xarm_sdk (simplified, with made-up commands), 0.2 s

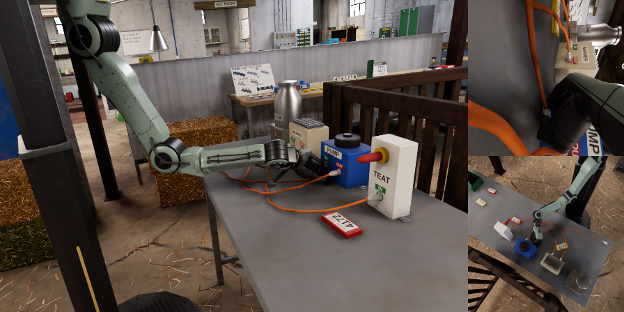R 653 -364 9, 62 -45 -64, 63 78 5, 3, tips 21 40 128, 25 71 131, 8 54 76, -13 51 67. Base. Camera -130 -1016 482, 51 79 -34, 82 -57 -9
arm.set_servo_cartesian([652.5, -363.5, 8.7, 175.3, 50.0, 137.6])
arm.set_gripper_position(26)
arm.move_thumb(21.4, 39.8, 128.5)
arm.move_index(25.1, 70.7, 131.5)
arm.move_middle(8.4, 54.1, 75.7)
arm.move_ring(-13.4, 51.5, 67.4)
base.move(0.0, 0.0, 0.0)

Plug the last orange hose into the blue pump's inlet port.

arm.set_servo_cartesian([654.3, -362.5, 31.0, 175.4, 50.3, 137.9])
arm.set_gripper_position(0)
arm.move_thumb(24.4, 56.8, 120.0)
arm.move_index(27.9, 52.3, 120.9)
arm.move_middle(8.4, 54.3, 74.9)
arm.move_ring(-13.4, 52.3, 66.7)
base.move(-0.1, 0.0, 0.0)
